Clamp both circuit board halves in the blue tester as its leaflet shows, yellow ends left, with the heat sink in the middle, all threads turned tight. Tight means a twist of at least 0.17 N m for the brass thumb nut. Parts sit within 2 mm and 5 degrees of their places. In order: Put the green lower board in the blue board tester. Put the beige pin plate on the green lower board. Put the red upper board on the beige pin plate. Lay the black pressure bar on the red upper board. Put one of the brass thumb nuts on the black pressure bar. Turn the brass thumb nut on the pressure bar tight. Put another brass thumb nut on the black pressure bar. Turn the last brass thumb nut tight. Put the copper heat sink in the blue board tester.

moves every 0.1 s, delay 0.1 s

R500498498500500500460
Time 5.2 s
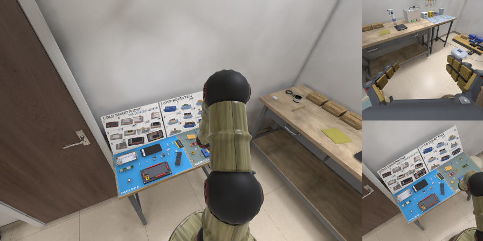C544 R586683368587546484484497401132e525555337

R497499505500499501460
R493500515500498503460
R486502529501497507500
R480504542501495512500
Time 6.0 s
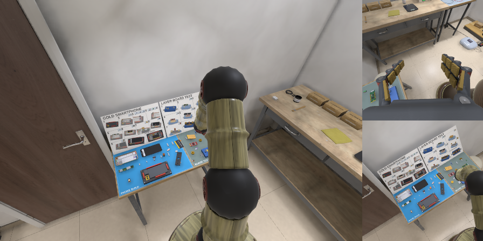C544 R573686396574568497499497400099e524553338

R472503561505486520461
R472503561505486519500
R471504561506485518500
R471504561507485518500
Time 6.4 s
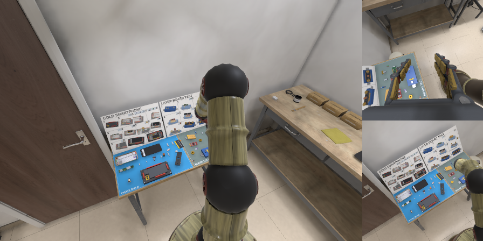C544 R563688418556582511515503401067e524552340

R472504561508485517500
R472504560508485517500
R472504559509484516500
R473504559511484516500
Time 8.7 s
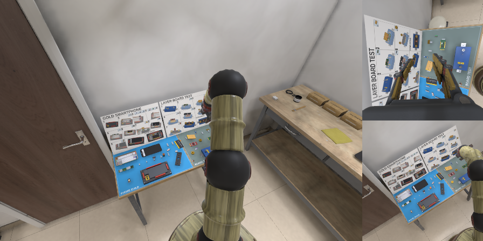C544 R540696467503588547546540421060e532565356

R500510498e500515504
R499520498e500523505
R499524498e500527506
R500520499e500525504
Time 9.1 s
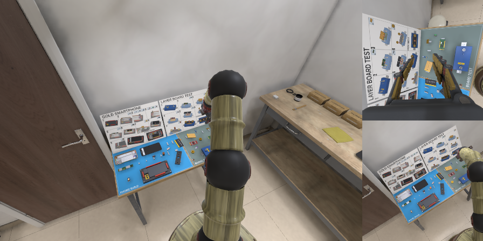C544 R540698467503589546546540421060e532564356

R500518499e501524503
R500516498e500523503
R500516498e500523503
R500513498e500521501
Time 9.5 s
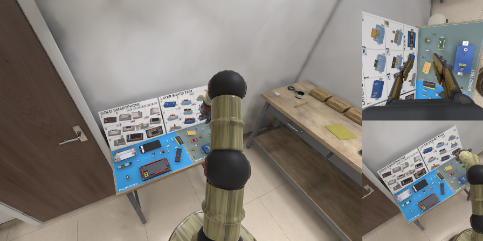C544 R540698467503588547546540421060e532565357

R500507498e500516501
R500500499
hold
hold
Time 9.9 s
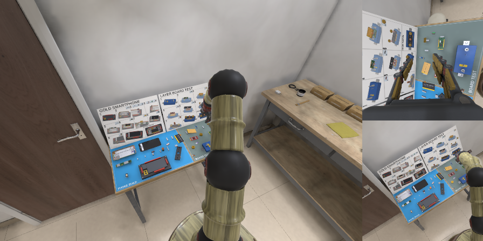C544 R540696467503588547546540421060e531565356

hold
hold
R505508499497500501477
R512520500493500501500
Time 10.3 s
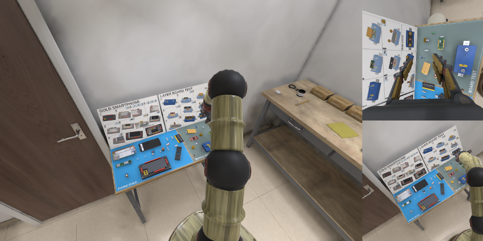C544 R541697467503589546546540420060e532565357

R520535502488501502500
R525544504485502502500
R527550505484502502500
R528550504483502501500
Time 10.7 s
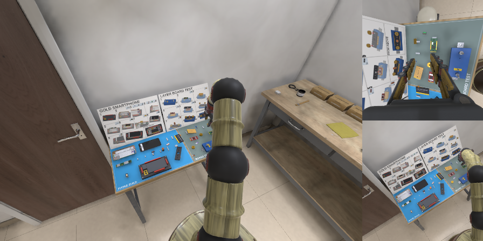C544 R550714469501596527543524413038e538582368

R525545502483502501500
R522539502484502501500
R515529500487502501500
R508520499491502500500
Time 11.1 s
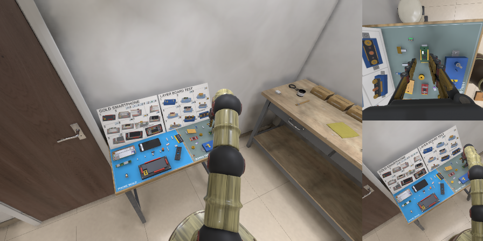C544 R558730470499600506541506409037e542600376

R503509499496501499500
R501503498
hold
hold
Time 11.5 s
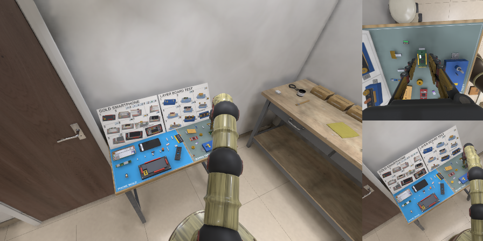C544 R559734470500600500540500408037e543611379

R500498499
hold
hold
R500499500
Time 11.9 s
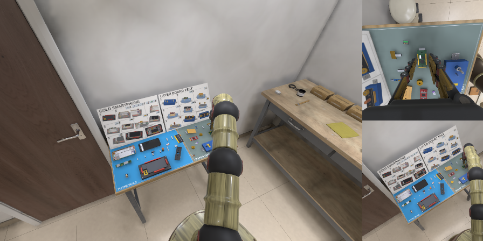C544 R559735470500600500540500408037e543611380

R500502500500501500500
R500506500
R499508499
R499506499
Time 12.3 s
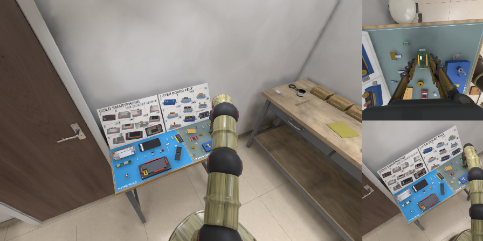C544 R559737471500600500539500408037e543614380

R500502498
hold
hold
hold
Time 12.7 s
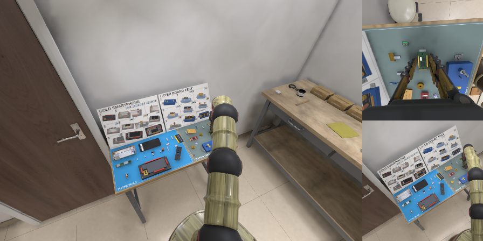C544 R559738471500600500539500408037e543615380

hold
R499498498
R499498498500500501488
hold
R500498498500500500500
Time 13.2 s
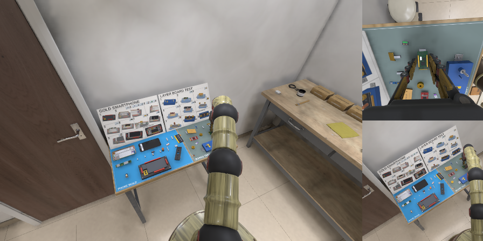C544 R559738471499600500539500408037e543615380

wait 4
R500498498500500500495
hold
hold
hold
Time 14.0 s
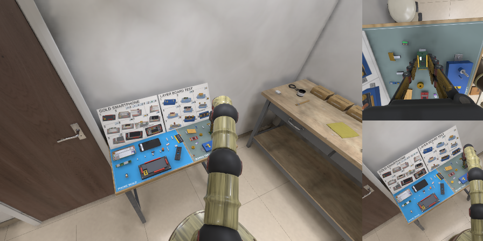C544 R559738471500600500539500408029e543615380

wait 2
R499487495
R498475490
R496465476
R494466460
R492472448500499500500
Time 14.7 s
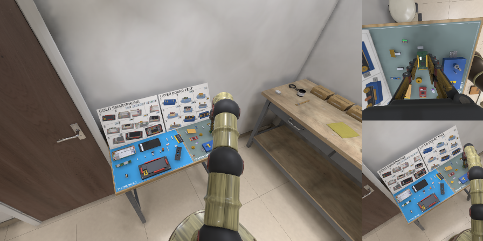C544 R558730464500600501539501408029e542598375

R491480444
R491494447498499501500
R492504455
R495512470
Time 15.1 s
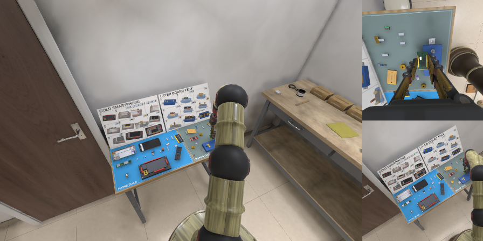C544 R555723447500600502540501408029e541584369

R498514484
R499511494
R500506497
hold
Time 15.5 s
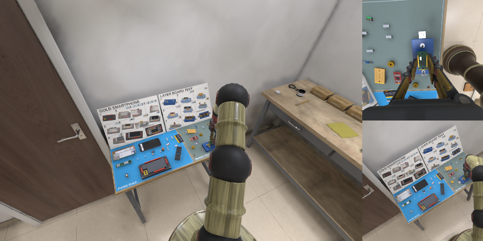C544 R554729439499600499540500408029e541583367

R500498498
hold
hold
hold
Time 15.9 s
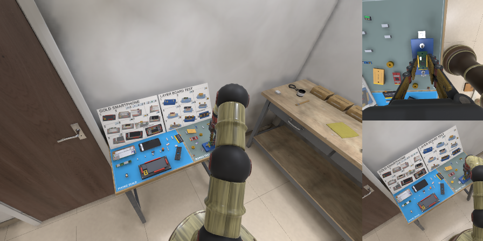C544 R554729439499600500540500408029e541583367

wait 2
R500499498500499500500
R499501498
R499502498
R499502498
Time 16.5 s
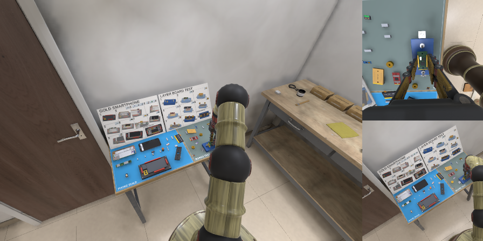C544 R554730439499600499541500409029e541584368

R500501498
R500501498
R500502499
R500503499
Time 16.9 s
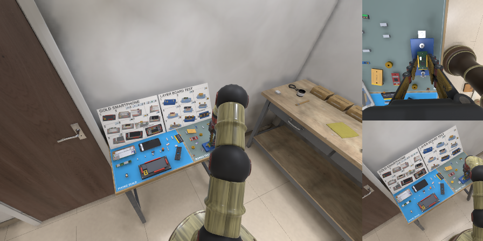C544 R553731438499600499541500409029e541585368

R500503499
R500503499
R500503499
R500503499
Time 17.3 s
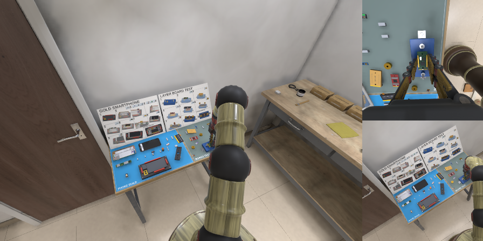C544 R553733439499600499541500409029e541586369

R500501499501500500500
hold
hold
R500498499500500500500
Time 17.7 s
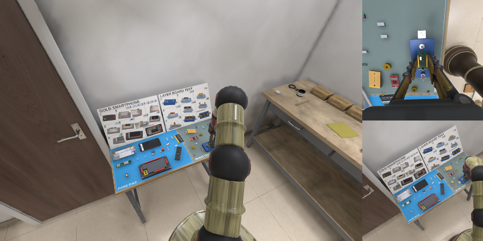C544 R554734439499600500541500409029e542587369

hold
hold
hold
hold
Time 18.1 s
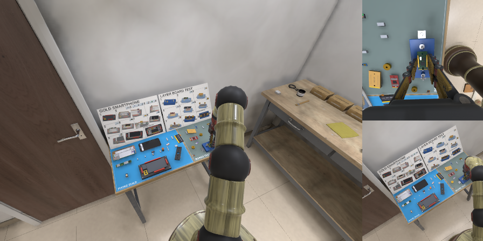C544 R554734439499600499541500409029e541586369

hold
hold
hold
R500498498500500500510
R500498498500500500507
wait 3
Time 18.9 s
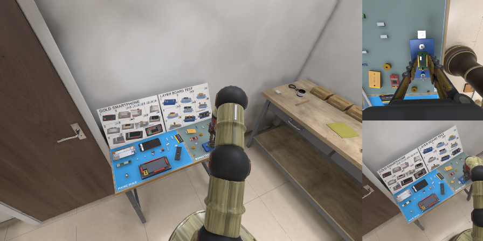C544 R554734438499600499541500409034e541586369

hold
hold
R499493500502500500500
R498484501504500500513
R491476509510501501500
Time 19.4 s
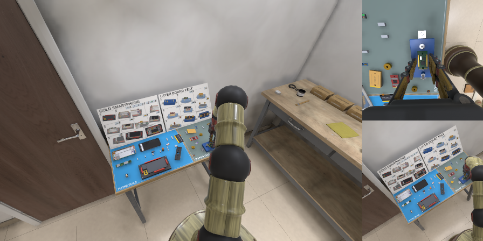C544 R553733438499600501541501409037e541586368

R481473519515503502500
R471476529518504504500
R465482536518504505500
R464489539514505505500
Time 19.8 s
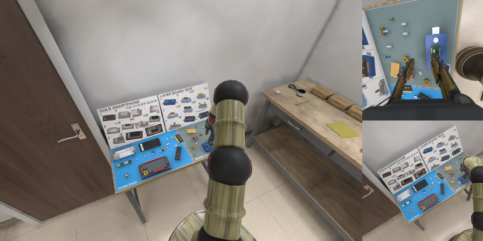C544 R543723450496597524536524410049e537577364

R463494540508505506500
R463499540500504506500
R463504538492503507500
R467509533485503507500
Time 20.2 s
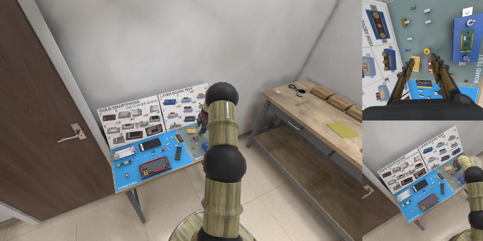C544 R529723466490596525528527408050e531585370

R473513525481503506500
R481515517480502505500
R489515508482502504500
R495512501485501503500
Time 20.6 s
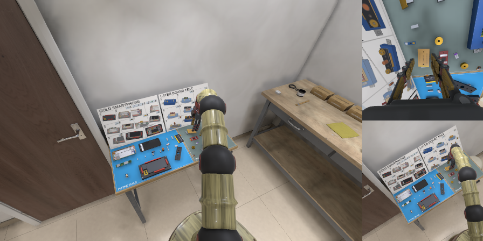C544 R521729473484599499524503403049e528610380

R498506497
R499501497498500501500
hold
hold
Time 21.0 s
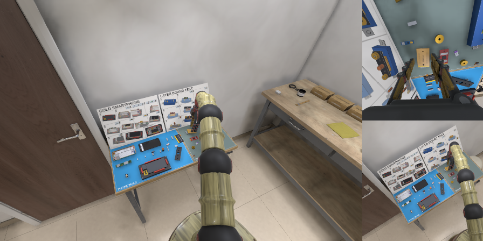C544 R520731473483598492524496403050e528618383

hold
hold
R500500498
R500502497500500501500
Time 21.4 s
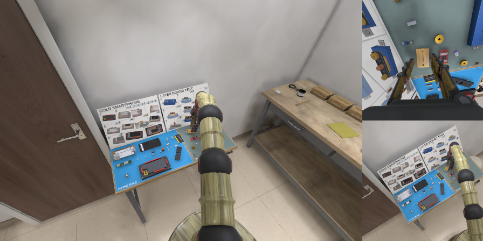C544 R520732473483598492524496403050e529619383

R500505496
R499508496
R498509497501499500500
R497508497
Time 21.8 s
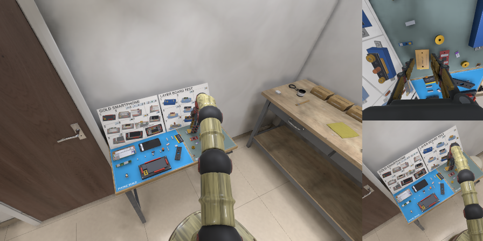C544 R520735473482598492524496403050e529620383

R498505498
R499502498
hold
hold
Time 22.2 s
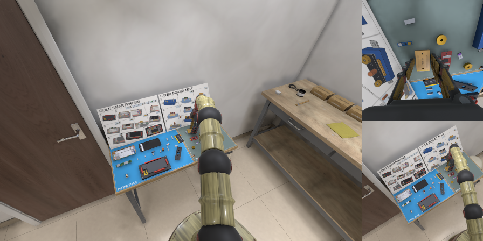C544 R519738473482598492524497403050e528622383

R500498497500500500486
hold
R500497498
hold
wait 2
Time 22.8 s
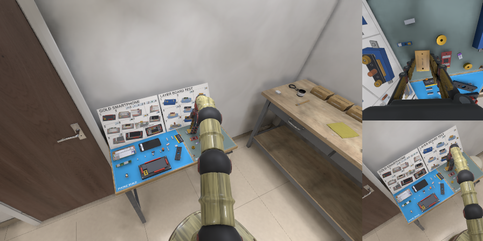C544 R519738473482598492524497403042e528622383

hold
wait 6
R500497497
hold
hold
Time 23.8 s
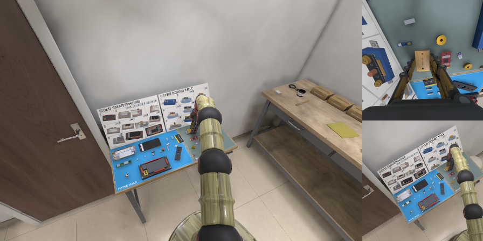C544 R519738472482598492524497403041e528622383

hold
R501489497
R504480494501500500500
R513472486503499498500
R523473475504497497500
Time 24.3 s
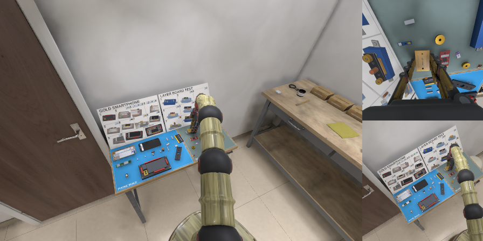C544 R520733471482598493524498403041e529613381

R531475466505496496500
R535478463504496495500
R537483462503496494500
R537487462502495494500
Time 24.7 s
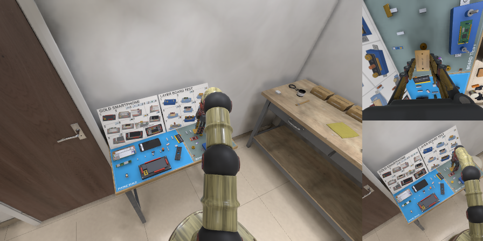C544 R533724459488599500529503404041e534591373

R537492461501495494500
R537496461500495494500
R533502465499495494500
R527507472499495495500
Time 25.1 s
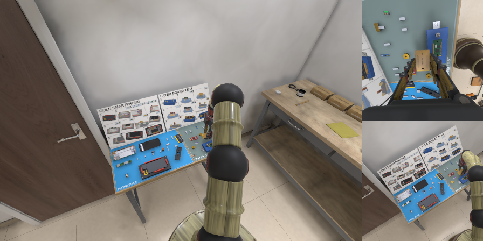C544 R547722445495600501536503407041e539581366

R517511482499497496500
R509513490499498497500
R503509496499499498500
R501505498
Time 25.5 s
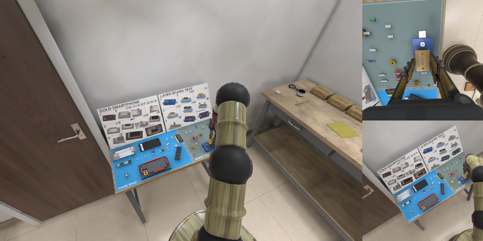C544 R554727439500600500540500408041e541582366

hold
R500499498
hold
hold
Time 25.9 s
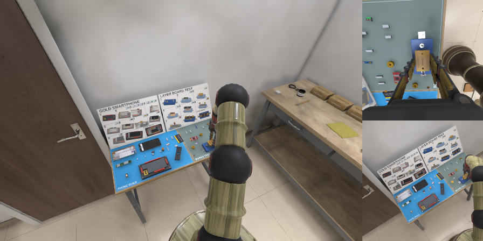C544 R554728438500600500540500408041e541583366

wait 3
R499498499
hold
hold
R500498499
hold
hold
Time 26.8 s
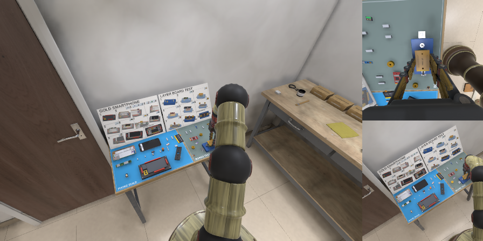C544 R554728439500600500540500408041e541583366

R500499499
R500500498
R500501498501499499500
R500501498
hold
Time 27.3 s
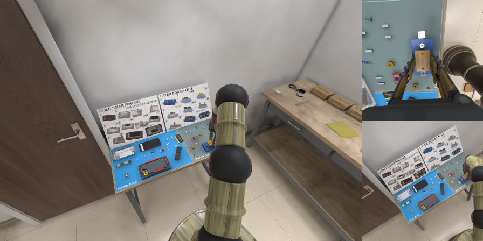C544 R554729438500600500540500409041e541583367

R500500499
R500501499
R500503498
R500504498
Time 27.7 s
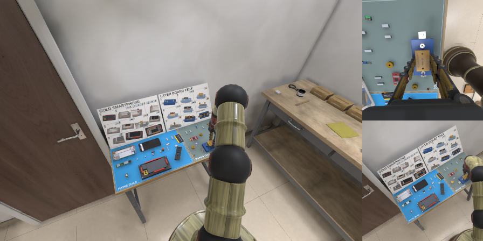C544 R554730439501600500541500409041e541584367

R500505499
R500504499
R500503499
R500502499
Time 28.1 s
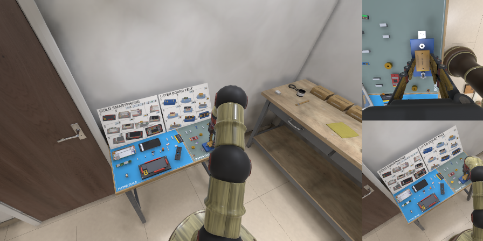C544 R554733438501600500541500409041e541586368

hold
hold
R500498499500500500510
R500498499500500500509
hold
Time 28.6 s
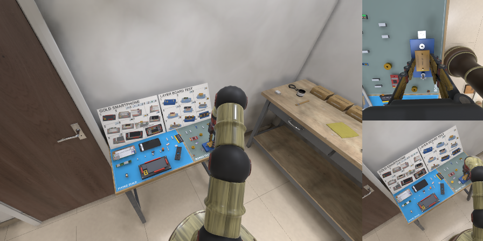C544 R554733439501600500541500409041e541586368

hold
hold
hold
R500497498
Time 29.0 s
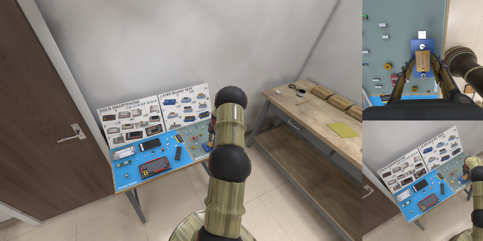C544 R554733439501600500541500409050e541586368

R499488499503500500500
R496477501507500500488
R486468507513500500500
R474468513518500499500
